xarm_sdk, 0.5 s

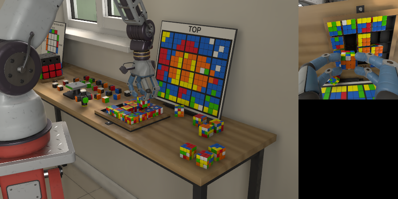R 558 -431 860, -1 -1 -100, 96 29 -1, 29, tips 18 -23 130, 18 22 131, -18 22 130, -18 -23 131. Base. Camera -568 -62 1286, 89 -31 -34, -34 -94 -2
arm.set_servo_cartesian([558.0, -430.8, 860.1, -179.6, 0.3, 107.0])
arm.set_gripper_position(193)
arm.move_thumb(18.5, -22.6, 130.4)
arm.move_index(18.4, 22.1, 130.6)
arm.move_middle(-18.4, 21.8, 130.4)
arm.move_ring(-18.4, -22.5, 130.7)
base.move(0.0, 0.0, 0.0)

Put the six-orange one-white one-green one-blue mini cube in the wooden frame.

arm.set_servo_cartesian([566.8, -425.9, 858.7, -180.0, 0.1, 111.9])
arm.set_gripper_position(93)
arm.move_thumb(18.4, -18.1, 128.8)
arm.move_index(18.4, 13.7, 127.2)
arm.move_middle(-18.4, 14.2, 127.0)
arm.move_ring(-18.4, -13.2, 127.0)
